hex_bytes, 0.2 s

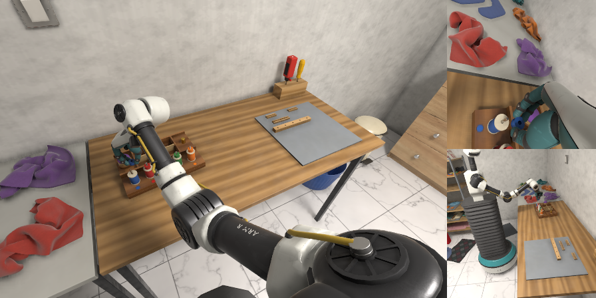R -293 528 478, -2 100 -1, -100 -2 7, 13, tips 15 32 124, 23 59 125, 6 61 125, -10 43 56, -22 42 51. Base. Head -37 43. Camera 1453, 2 70 71, 100 -2 0

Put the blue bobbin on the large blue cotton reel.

80C83480E7F67FA7CDFEF7F87F581680E80C80980580C806800800800800800800800800800800800
